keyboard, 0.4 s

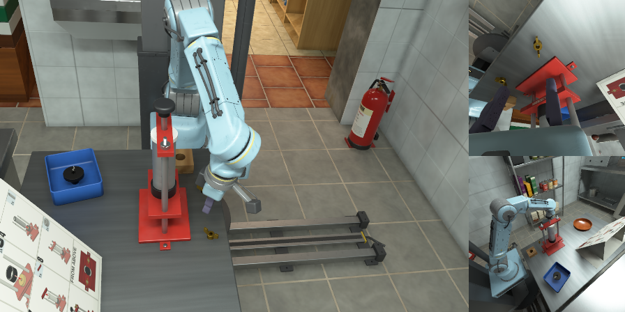R 18 696 640, -20 98 2, -35 -5 -93, 60. Camera 804, 7 65 76, 99 -11 0

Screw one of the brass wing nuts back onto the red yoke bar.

> d6 f51 s8 k1 e4 l9
